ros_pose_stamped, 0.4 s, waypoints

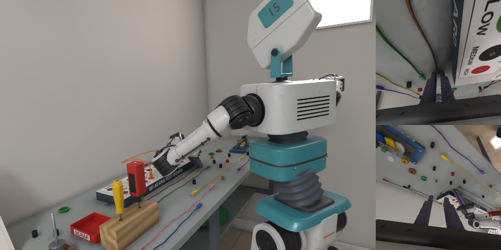R 537 -206 1074, 36 61 -71, -86 51 0, 30. L 552 96 867, 32 -63 -70, 89 45 0, 11. Base. Camera -620 779 1324, 87 -47 -17, -48 -88 -6
right_pose: {position: {x: 0.5373, y: -0.2060, z: 1.0739}, orientation: {x: -0.457, y: 0.803, z: 0.190, w: 0.333}}
right_gripper: {position: 0.0302}
left_pose: {position: {x: 0.5523, y: 0.0955, z: 0.8670}, orientation: {x: 0.486, y: 0.785, z: -0.201, w: 0.327}}
left_gripper: {position: 0.0112}
base: {forward: 0.0000, left: 0.0000, turn_left: 0.000}

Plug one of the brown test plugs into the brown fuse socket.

right_pose: {position: {x: 0.5380, y: -0.2061, z: 1.0734}, orientation: {x: -0.457, y: 0.803, z: 0.190, w: 0.332}}
left_pose: {position: {x: 0.5525, y: 0.0988, z: 0.8760}, orientation: {x: 0.485, y: 0.786, z: -0.199, w: 0.327}}
left_gripper: {position: 0.0000}
base: {forward: 0.0001, left: 0.0000, turn_left: 0.000}
